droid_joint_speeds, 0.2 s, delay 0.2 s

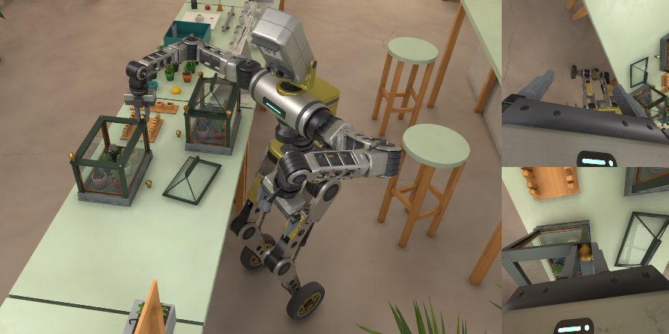R joints 86 81 -81 100 -90 95 147, 392 -440 204, 0 0 -100, -78 62 0, 23. L joints -34 118 49 83 -54 99 -163, 420 374 382, 0 -26 -97, 0 -97 26, 110. Torso joints 397. Base. Camera 1031 1019 1315, -48 -58 -66, -79 61 4

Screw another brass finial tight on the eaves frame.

[0.00, 0.00, 0.00, 0.00, 0.00, 0.00, 0.03, 0.70, 0.00, 0.00, 0.00, 0.00, 0.00, 0.00, 0.00, 0.00, 0.000, 0.000, 0.000, 0.00]
